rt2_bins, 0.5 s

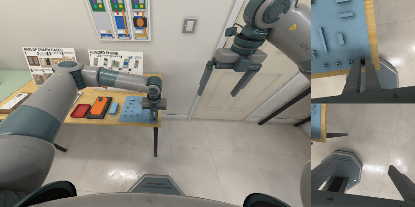R 467 -236 1088, 0 0 -100, 0 -100 0, 128. L 498 29 828, 0 0 -100, 0 -100 0, 11. Base. Camera 134 3 1381, 66 3 -75, 5 -100 0

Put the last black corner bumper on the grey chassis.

0 128 128 128 128 128 128 0 129 173 153 128 128 128 238 128 128 128
